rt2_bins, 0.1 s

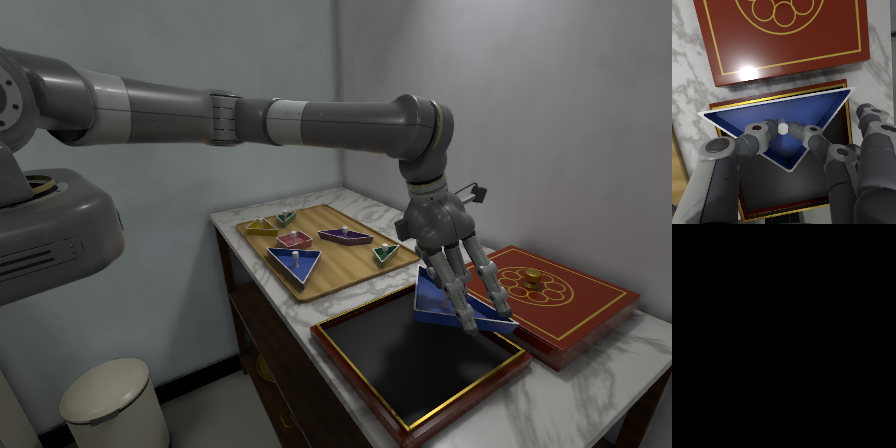R 576 -278 908, 21 -14 -97, -46 -89 3, 10, tips 0 -19 175, 30 99 175, 0 14 178, -30 99 175. Camera 86 -511 1241, 64 67 -38, 70 -71 -5

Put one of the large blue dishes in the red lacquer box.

0 128 128 125 129 128 129 255 128 128 128 128 128 128 128 128 128 128 128 128
